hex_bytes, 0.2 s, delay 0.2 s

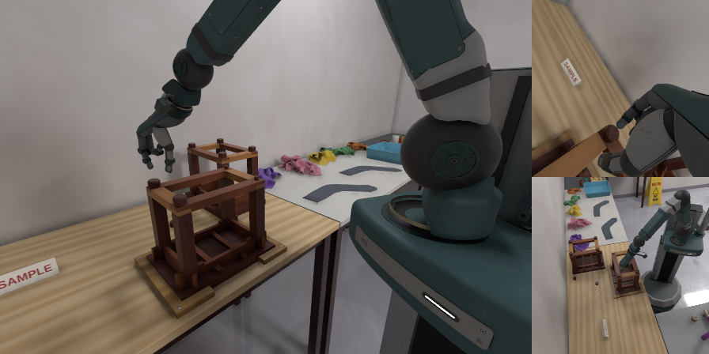R -250 172 574, 0 100 2, -91 -1 41, 25, tips 15 19 124, 15 75 125, 6 43 74. Base. Camera 1267, 0 33 94, 100 0 0

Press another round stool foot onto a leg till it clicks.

7F97FE7F87FC7FA821BBC800800800800800800800800800AA77DB680
